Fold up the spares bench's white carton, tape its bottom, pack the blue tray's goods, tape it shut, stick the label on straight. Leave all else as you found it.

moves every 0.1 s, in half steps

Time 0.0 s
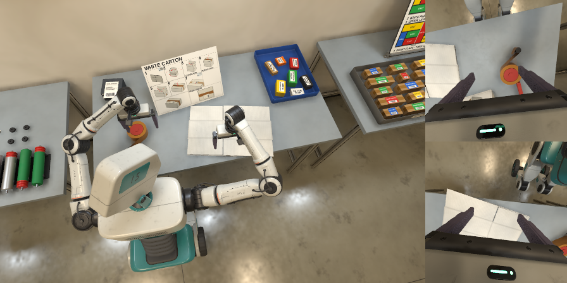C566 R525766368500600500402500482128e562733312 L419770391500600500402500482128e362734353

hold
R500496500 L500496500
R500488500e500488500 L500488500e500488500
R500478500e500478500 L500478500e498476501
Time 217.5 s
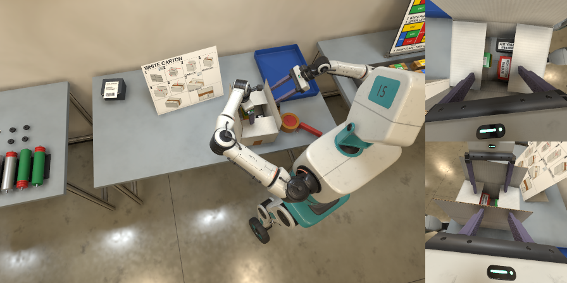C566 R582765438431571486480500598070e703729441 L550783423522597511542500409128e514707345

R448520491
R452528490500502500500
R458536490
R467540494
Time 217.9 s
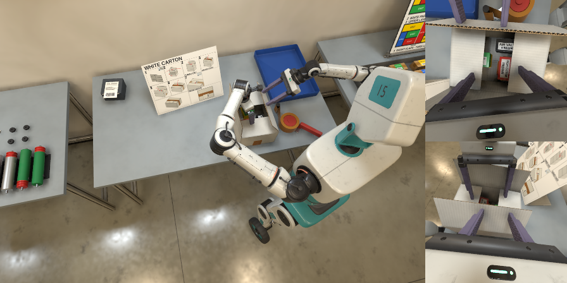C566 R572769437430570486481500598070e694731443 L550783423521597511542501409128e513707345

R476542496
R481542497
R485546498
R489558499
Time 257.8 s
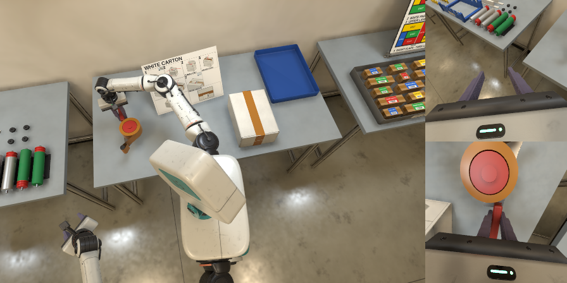C566 R382794420502600496407501463022e453712410 L360767278439571534550501587069e441696194

R491578506
R499562496
R501546496
R501536496
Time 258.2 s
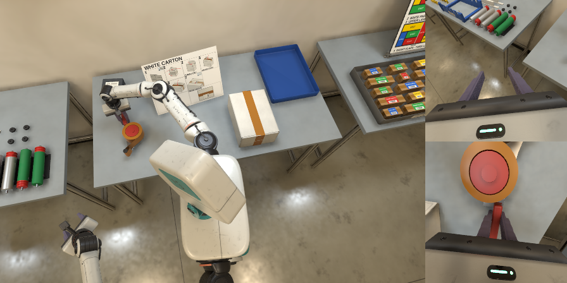C566 R381809421501600497407500463022e450718408 L360767278439571534550501587069e441696194

R501528498
R501514498
hold
hold
hold
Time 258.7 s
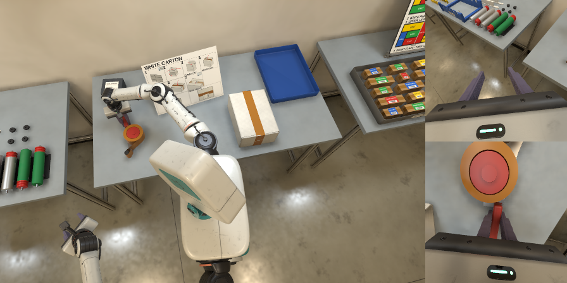C566 R381813421501600497407500463022e449720407 L360767278439571534550501587069e441696194

hold
R504496499
Re502490501
R504496499
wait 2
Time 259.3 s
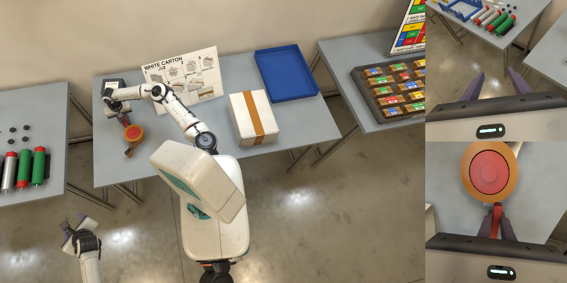C566 R381813421501600497407500463022e449720408 L360767278439571534550501587069e441696194

hold
R501498498500500500533
hold
hold
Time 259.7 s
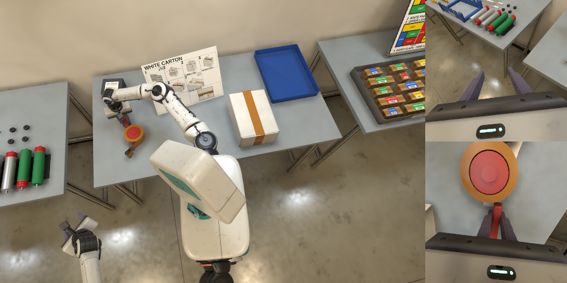C566 R381813420501600498407500463022e450720408 L360767278439571534550501587069e441696194

hold
hold
hold
hold
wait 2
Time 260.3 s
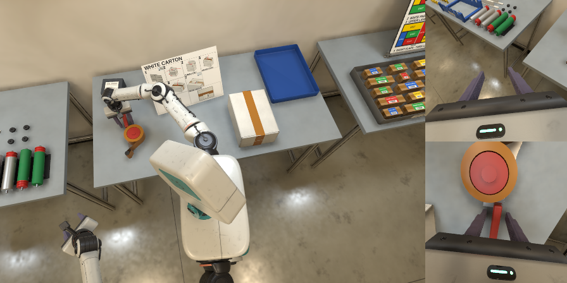C566 R381813420501600497407500463055e450720408 L361767278439571534550501587069e441696194

hold
R501502502
hold
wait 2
R500470500 L503500464
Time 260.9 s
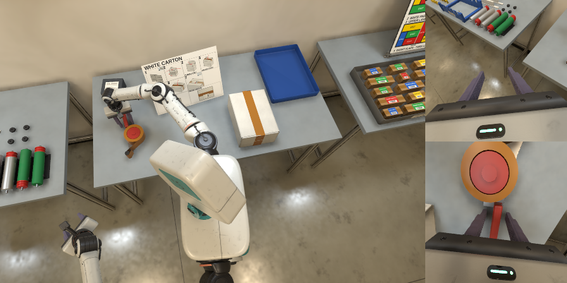C566 R381813420501600497407500463055e449720408 L361767278439571534550501587069e441696194

R500440500 L507498424
R501418498e515462509 L510496396e546500426
R504412491 L511498385e556500423
R514414474 L510498381e562506423
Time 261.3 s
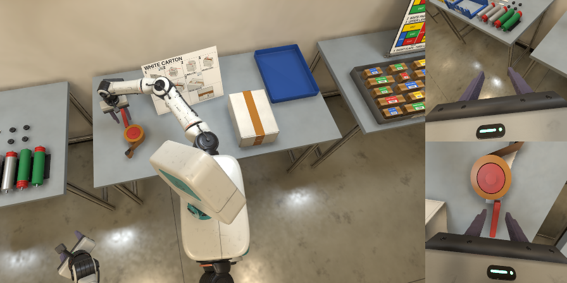C566 R382797420501600497407500463055e453713410 L362767257439571534550501587069e450697179

R526420456 L511498379e564512429
R533424444 L511496377e567516434
R537430438 L511498377
R538438442 L508498384
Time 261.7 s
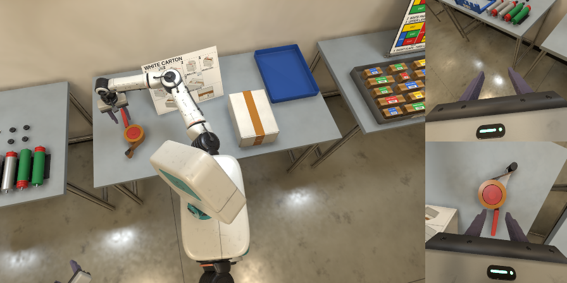C566 R388780408501600497407500463055e463707415 L365766230439571535550501587069e465701164

R534446448 L509498392
R527454453 L509500409
R521462463 L506500428
R513478480 L502500460
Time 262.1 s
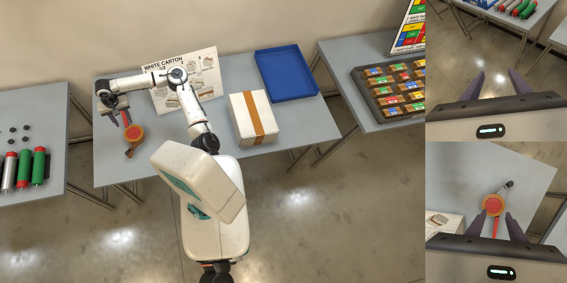C566 R395769398501600497407500463055e467706417 L366766209439571535550501587069e476707157

hold
hold
hold
L500500500
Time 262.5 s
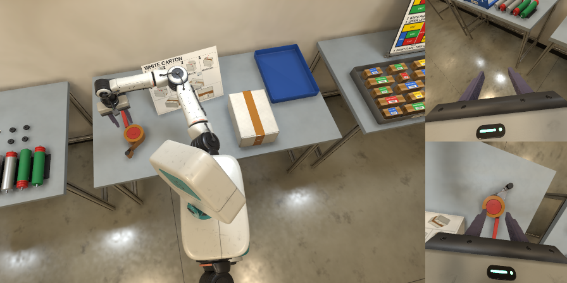C566 R395769397501600497407500463055e467706417 L366766208439571534550501587069e476707156

hold
B500500498
B501500493
B503500486
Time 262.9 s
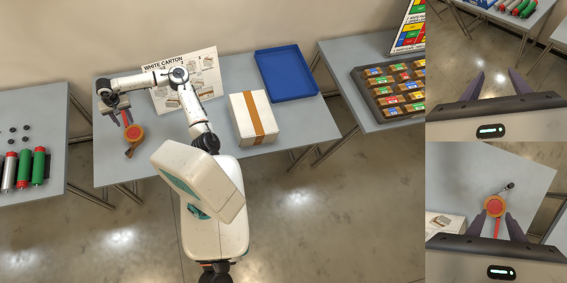C566 R397768399501600497406500465055e468706417 L365766210439571535551501586069e475707157

B506500478
B508500470
L499500502 B509500463
R501500502 L499500502 B511499456
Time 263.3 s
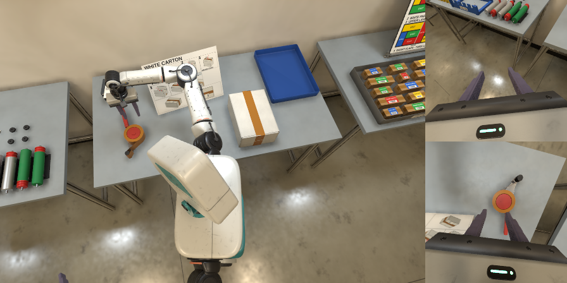C566 R405769410501600496403500474055e477706421 L354766225443571541560501580069e461707161

R502500501 B513499450
B514499444
B515499439
B516499434
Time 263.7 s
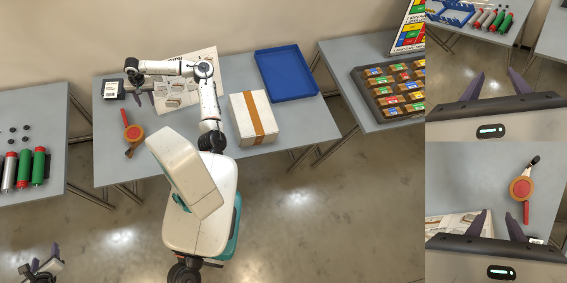C566 R422768428500600496400500492055e494706425 L339766255451571551573501568069e433707172

R501500502 L501500502 B517499430
B518499426
B519499423
B520499421
